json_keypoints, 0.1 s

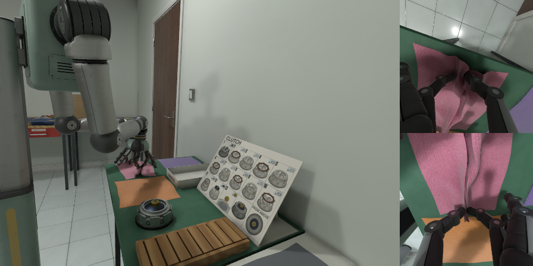R 394 80 54, 1 -1 -100, 97 -26 1, 0, tips 0 -10 144, 23 77 145, 0 7 145, -23 77 145. L 441 254 19, 2 -1 -100, 100 1 2, 18, tips 0 6 146, 23 -102 130, 0 -30 147, -23 -103 129. Base. Camera -93 -880 458, 68 71 -19, 73 -68 7
{"right": {"points": [393.0, 80.5, 173.9, 383.9, 82.4, 53.8, 403.3, 77.1, 53.9], "thumb": [0.0, -10.4, 144.2], "index": [23.0, 77.5, 145.0], "middle": [0.0, 7.5, 145.1], "ring": [-23.0, 77.4, 145.1]}, "left": {"points": [438.6, 254.9, 139.2, 460.0, 253.6, 19.6, 421.6, 253.4, 18.9], "thumb": [0.0, 6.3, 145.8], "index": [23.0, -102.1, 129.5], "middle": [0.0, -29.8, 147.0], "ring": [-23.0, -102.7, 129.1]}, "base": [0.0, 0.0, 0.000]}

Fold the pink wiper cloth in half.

{"right": {"points": [393.1, 80.7, 173.8, 384.1, 82.6, 53.8, 403.4, 77.4, 53.9], "thumb": [0.0, -4.7, 142.0], "index": [23.0, 78.1, 145.2], "middle": [0.0, 0.0, 141.9]}, "left": {"points": [437.6, 254.9, 136.6, 452.5, 253.5, 16.9, 427.5, 253.3, 16.4], "thumb": [0.0, -0.7, 141.8], "index": [23.0, -99.1, 131.5], "middle": [0.0, -17.8, 144.0], "ring": [-23.0, -100.7, 131.1]}}
